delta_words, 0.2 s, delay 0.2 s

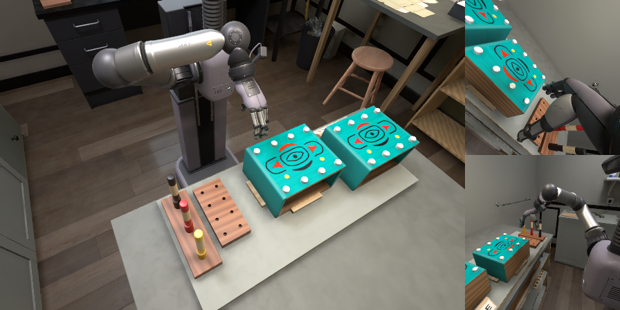R 76 475 470, 0 100 0, 49 0 -87, 81, tips 12 -11 103, 18 89 104, 3 90 105, -11 90 102. Base. Camera 708, 4 80 60, 100 -4 0

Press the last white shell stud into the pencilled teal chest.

done
